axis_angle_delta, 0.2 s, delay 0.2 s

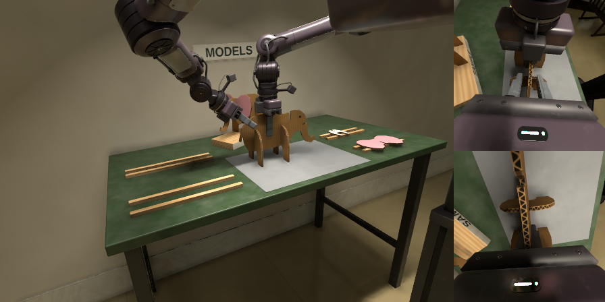R 507 -24 105, 0 0 -100, -99 15 0, 6. L 517 42 147, -12 -76 -64, -99 15 0, 30. Base. Camera -210 461 363, 86 -38 -35, -43 -90 -7

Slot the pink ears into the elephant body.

right position: 0.1 -0.1 0.0; rotation: -0.17 0.16 0.97 0.2; gripper: 0.0
left position: 0.0 -0.5 -0.4; rotation: 0.04 -0.79 0.62 0.2; gripper: 0.0
